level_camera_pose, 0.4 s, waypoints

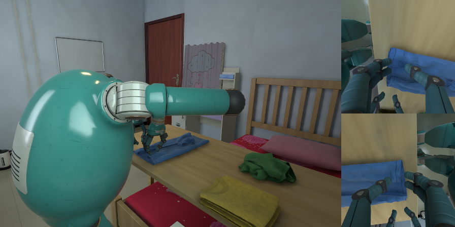R -77 386 832, -14 98 14, -80 -3 -60, 26, tips 0 -22 145, 12 21 147, -12 21 147. L -165 385 945, 14 98 -15, 67 2 75, 28, tips 0 23 146, 12 -22 146, -12 -22 146. Base. Camera 1273, 0 24 97, 100 -1 0
R481597458486598514420497440026t500500500i500500500m500500500 L459596486514598485567502575028t500500500i500500500m500500500 B500500500

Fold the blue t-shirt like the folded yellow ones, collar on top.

R478599458486598515425499434026 L456599483513598484575501566028
